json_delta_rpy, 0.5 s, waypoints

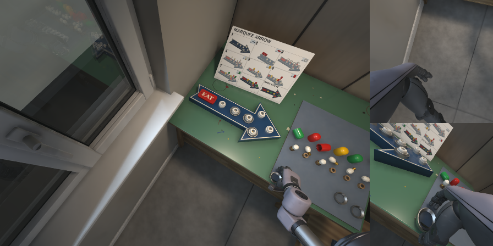R 151 -467 833, 0 0 -100, 67 -74 0, 67, tips 15 6 124, 24 88 125, 5 87 126, -11 40 66, -27 37 59. L -168 256 660, -79 -9 -61, -61 -3 79, 96, tips 15 12 123, 26 -105 124, 5 -106 125, -16 -106 122, -40 -102 103. Base. Camera 214 -15 1733, 35 -10 -93, -27 -96 0

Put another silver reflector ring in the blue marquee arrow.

{"right": {"position": {"x": 2.1, "y": 1.5, "z": -9.2}, "rotation": {"roll": -0.1, "pitch": 0.0, "yaw": 0.0}, "grip": 0.37, "thumb": {"thumb_x": 0.0, "thumb_y": 4.7, "thumb_z": 0.0}, "index": {"index_x": -1.7, "index_y": -18.6, "index_z": 0.0}, "middle": {"middle_x": 0.0, "middle_y": -8.7, "middle_z": 0.1}, "ring": {"ring_x": 0.0, "ring_y": -0.1, "ring_z": 0.0}, "little": {"little_x": -0.4, "little_y": 0.4, "little_z": -0.4}}, "left": {"position": {"x": 0.0, "y": 0.1, "z": 0.0}, "rotation": {"roll": 0.0, "pitch": 0.0, "yaw": -0.2}, "thumb": {"thumb_x": 0.0, "thumb_y": -0.1, "thumb_z": 0.0}, "index": {"index_x": 0.0, "index_y": 0.1, "index_z": 0.0}, "middle": {"middle_x": 0.0, "middle_y": 0.1, "middle_z": 0.0}}, "base": {"forward": 0.0, "left": -0.1, "turn_left": 0.0}}
